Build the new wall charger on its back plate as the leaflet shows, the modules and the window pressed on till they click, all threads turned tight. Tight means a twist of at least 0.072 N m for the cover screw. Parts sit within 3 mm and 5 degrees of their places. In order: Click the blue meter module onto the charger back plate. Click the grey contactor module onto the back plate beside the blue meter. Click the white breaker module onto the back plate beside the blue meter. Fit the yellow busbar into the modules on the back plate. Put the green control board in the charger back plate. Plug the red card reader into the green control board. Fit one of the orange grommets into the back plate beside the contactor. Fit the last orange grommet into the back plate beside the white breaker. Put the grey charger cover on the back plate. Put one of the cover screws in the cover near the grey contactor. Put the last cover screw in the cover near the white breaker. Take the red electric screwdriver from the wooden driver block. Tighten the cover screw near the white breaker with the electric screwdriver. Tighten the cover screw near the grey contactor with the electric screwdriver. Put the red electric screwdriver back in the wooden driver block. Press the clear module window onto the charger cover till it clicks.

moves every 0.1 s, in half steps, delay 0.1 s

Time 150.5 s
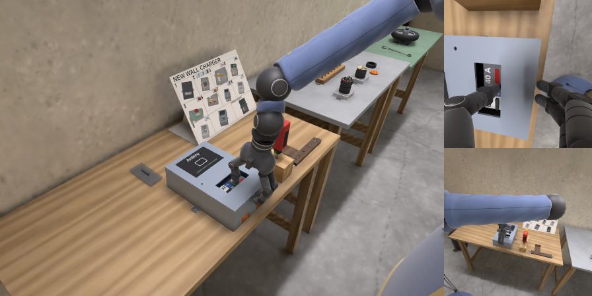C537 R521676429487599508576515437071t500452676i515546678m485546678e620533452

R500484497
R500468497
R500452497
R500438497
R500434497
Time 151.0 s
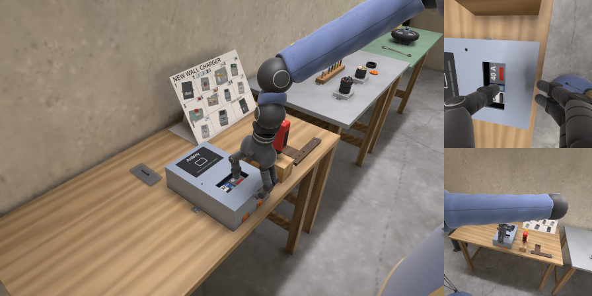C537 R521669429486599508576516437071t500452676i515546678m485546678e623531451

R500444497e516476498
R499462496
R499480496
hold
hold
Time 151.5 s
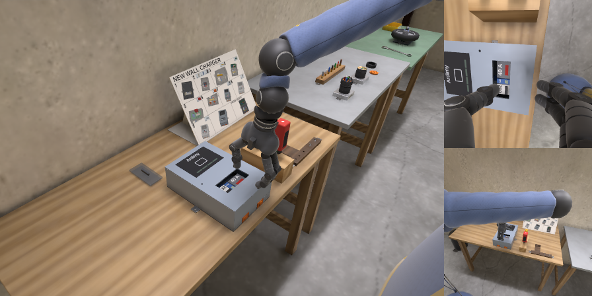C537 R521659429487599508576515437071t500452676i515546678m485546678e626526451

hold
hold
Rt500494502i500507502m500507502
Rt500483504i500519504m500521504
Rt500465502i500535502m500533502
Rt500465500i500535499m500532500
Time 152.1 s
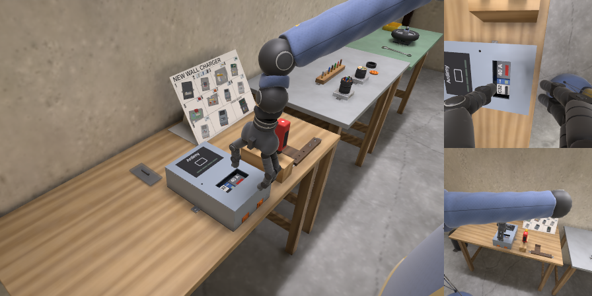C537 R521659429487599508576515437107t500435680i515564682m485564682e625526451

Rt500472496i500523497m500523497
Rt500487497i500513497m500515497
Rt500495498
Rm500504499
R502496499500502500500t500504500i500496500m500496500
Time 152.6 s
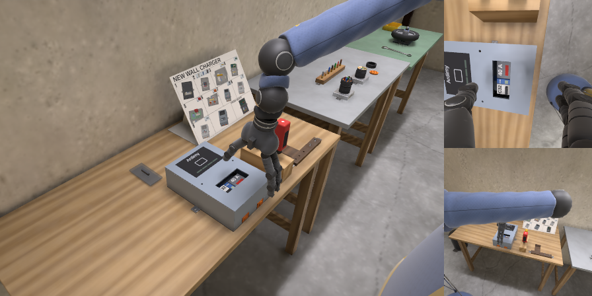C537 R521659429487599508576515437152t500408677i515590678m485590678e625526451

R507490505t500512500i500488500m500488500
R514482514500504500500
R527468527499506498500t500510499i500490499m500490499
R539454543500508497500t500507499i500490499m500490499
R551440559500510497500t500506500i500489500m500489500
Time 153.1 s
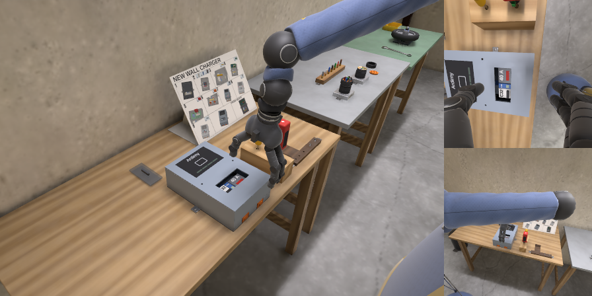C537 R527653435488599508573515434129t500423677i515574678m485574678e634524448

R559432568498512497500t500506500i500488500m500488500
R564426575498514497500t500507500i500488500m500488500e578486469
R562428576499514496500t500507500i500488500m500488500
R561434577499514496500t500508500i500488500m500488500
R563440577498514494500t500508500i500488500m500488500
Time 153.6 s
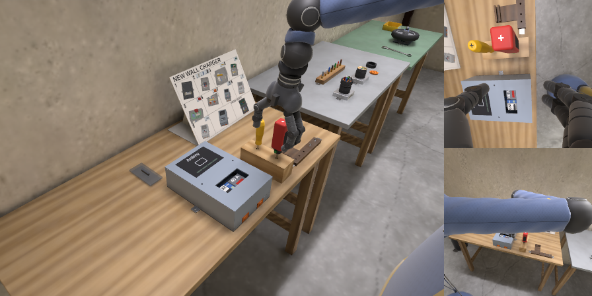C537 R543635455491599507565512425101t500433677i515556678m485557678e654522441

R567454579498514494500t500509500i500488497m500488498
R571470584499514496500t500509500i500488491m500488492
R570496585498514497500t500510500i500487486m500488487e532506482
R566520580499514496500t500510499i500488485m500488484e520504490
R561546571499514496500t500509498i500489490m500489489
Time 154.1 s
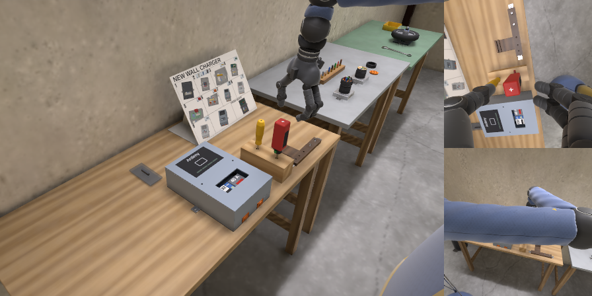C537 R561631477494600505556507417067t500447677i515536665m485537666e664524436

R558566567499514496500t500512490i500490495m500490494
R553582560499514496500t500512486i500491499m500490499
R549588558500514497500t500512485i500495500m500493500
R550594557500514497500t500510490i500495500m500495500
R549592556499514498500t500508495i500495500m500495500e471508518
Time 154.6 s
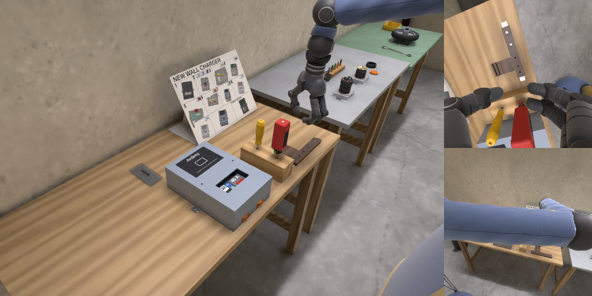C537 R575653494498600503545503411037t500465660i515525660m485524660e662527437

R549594556499514498500t500507499e459510522
R547592557500514497500t500506500e452512523
R545592551500512497500t500506500
R540584545500510500500t500503499i500499499m500499499
R530570532500508500500t500507496i500494497m500494497
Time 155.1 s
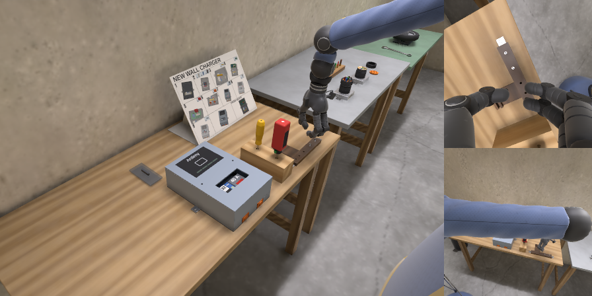C537 R587677509500600500535500406023t500475658i515520660m485520660e651530442

R522556521502506499500t500501500i500499500m500499500e466534512
R509536508t500506498i500496498m500496498
R504518499t500500502i500503501m500503501
R500504497i500503501m500503501
hold
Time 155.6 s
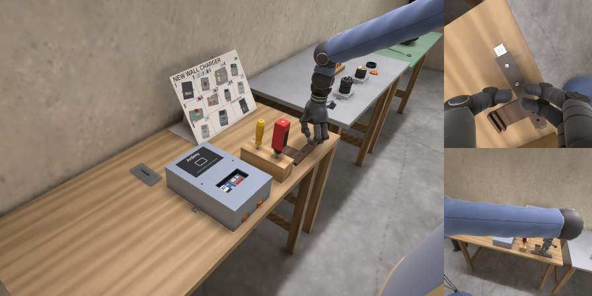C537 R590687512501600500532500405018t500479658i515519659m485519659e647535444

hold
R499502498
R499508498
R499514498500502500500
R499520498
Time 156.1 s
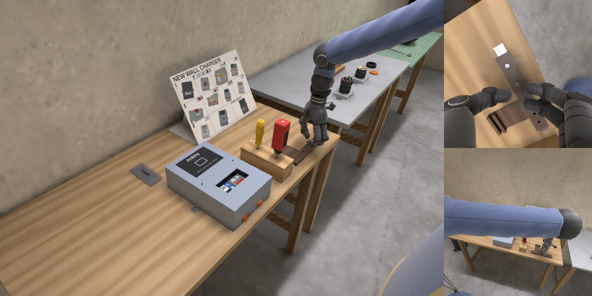C537 R590689512500600500532500405020t500478658i515520660m485520660e646536444

R500522497
R500518497
R500510497
R500504497
hold
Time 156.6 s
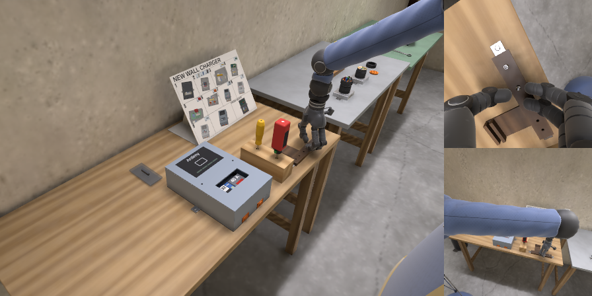C537 R590694512500600500531500405020t500478658i515520660m485520660e643538445

hold
R499496496
hold
Rt500505500i500496500m500496500
R502496496t500506500m500495500
R502494496i500495500
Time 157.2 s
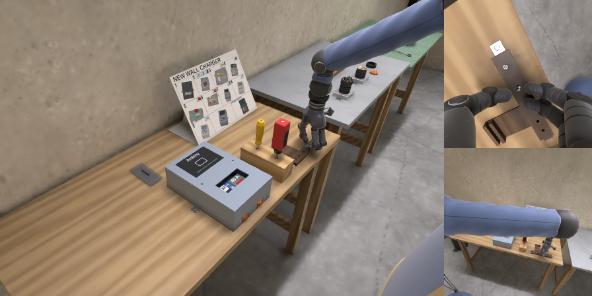C537 R589694512500600500531500405017t500480658i515519660m485519660e643538445

R502494496t500503500i500495500m500495500
Rt500503500i500495500m500495500
Ri500495500m500495500
Rt500503500i500495500m500495500
Rt500504500i500495500m500495500
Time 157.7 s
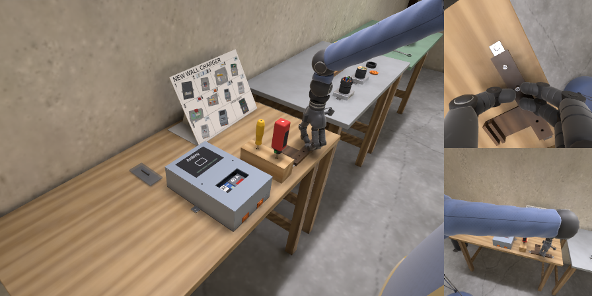C537 R590694512500600500531500405004t500485658i515512660m485512660e644538445

Rt500504500i500495500m500496500
Rt500499500i500500501m500500501
Rt500500499i500499499m500500499
Rt500501498m500500499
R500494497t500503499i500497499m500498499
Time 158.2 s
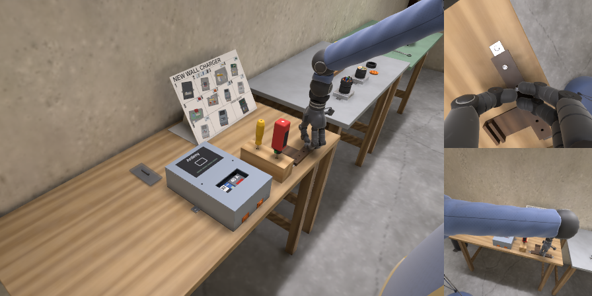C537 R590694512500600500531500405000t500487659i515509661m485508660e644538445

R500488497i500498499
R500486497
R500486497i500498499
Ri500497499
hold
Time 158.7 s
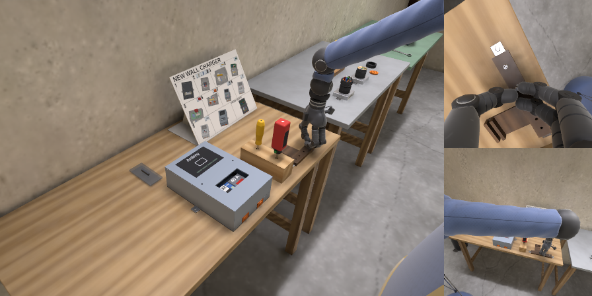C537 R590692512500600500531500405000t500488658i515509660m485507659e645537444

hold
R500494497
R500490497
R498482497
R495472497500498500500
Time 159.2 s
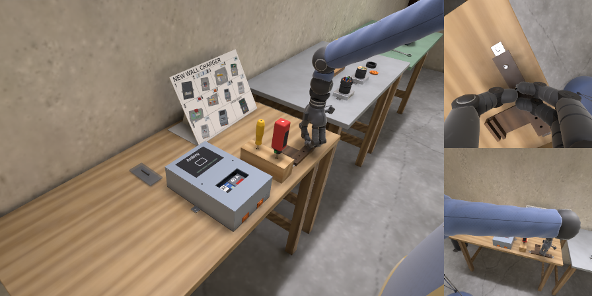C537 R590691512500600500531500405000t500488659i515508660m485507659e645536444

R485454497500496500500
R471436495500494500500
R457418493500492500500
R448404492500488500500e492470503
R446394489500488500500
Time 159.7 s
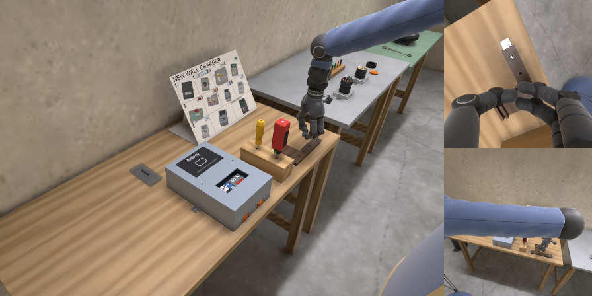C537 R584679512500600500535500406000t500488659i515508660m485507659e648533444

R443390486499488498500
R446390484499488498500
R447392481499486498500
R445394475499486498500
R441404470499486498500
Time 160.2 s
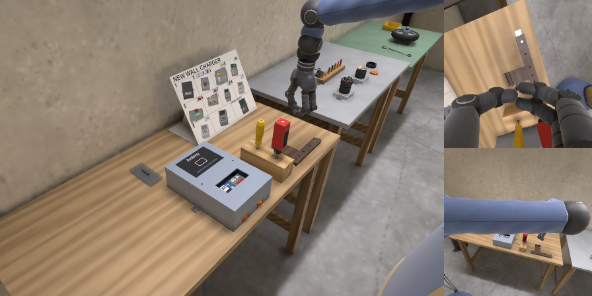C537 R569648508500600501547501412000t500488659i515508660m485506659e648524443

R433422464497488500500e469474512
R423442454497488500500e458474515
R413466444499488498500
R405484435499486498500
R402494430500486500500
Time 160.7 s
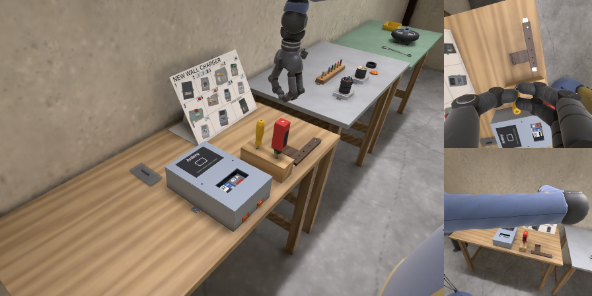C537 R549633497501600501557500418000t500488659i515508660m485506659e639519447

R400498428498486501500
R403498426498488501500e428492519
R409504427500488500500e430494517
R419520429500486500500e436500515
R431540435498486501500e439512513
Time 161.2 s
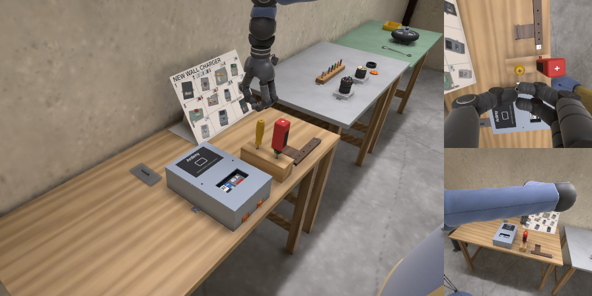C537 R524634479501600501566500425000t500488659i515508660m485506659e621517451

R443564441498488501500e447524511
R458582444498488501500e453534509
R469590448500488503500e459538507
R476588453501488502500
R483578460501492502500
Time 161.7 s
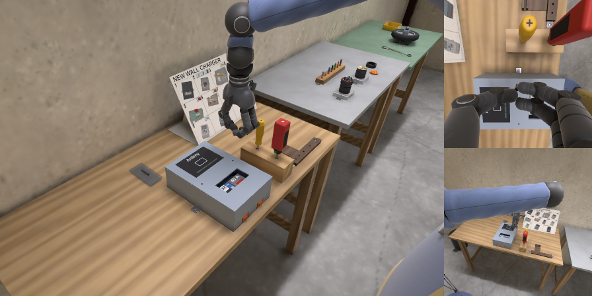C537 R511654465501600500575499433000t500488659i515508660m485506659e608524454

R489564470501494502500
R495538484
R498520491
R501506494498500501500
hold
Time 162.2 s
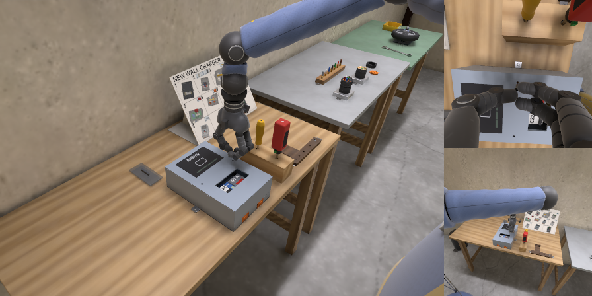C537 R509667460501600500577500436000t500488659i515508660m485506659e604530454

hold
hold
R500500497
R499504496
R499506496
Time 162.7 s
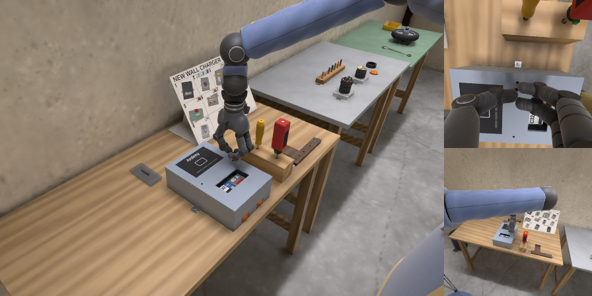C537 R509668460500600500577500436000t500488659i515508660m485506659e604530454

R499506496
R502506496
R502504496
hold
R500498497
